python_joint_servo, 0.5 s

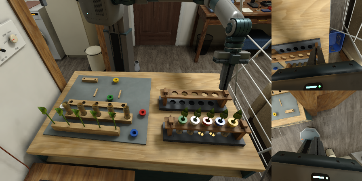R joints 127 38 -85 127 129 -93 92, 373 -141 1260, 0 0 -100, 0 -100 0, 2. L joints 81 104 -92 77 97 -60 -8, 369 877 975, 33 12 -94, -34 94 0, 6. Torso joints 748. Base. Camera 998 744 1485, -62 -33 -71, -43 90 -5
right.servo_j([2.209, 0.666, -1.488, 2.225, 2.260, -1.631, 1.603])
right.gripper.move(0.002)
left.servo_j([1.411, 1.808, -1.598, 1.342, 1.696, -1.047, -0.139])
left.gripper.move(0.006)
torso.move(0.748)
base.move(0.000, 0.000, 0.000)

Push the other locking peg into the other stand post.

right.servo_j([2.209, 0.665, -1.489, 2.224, 2.260, -1.631, 1.603])
right.gripper.move(0.006)
left.servo_j([1.408, 1.803, -1.596, 1.330, 1.705, -1.060, -0.138])
left.gripper.move(0.000)
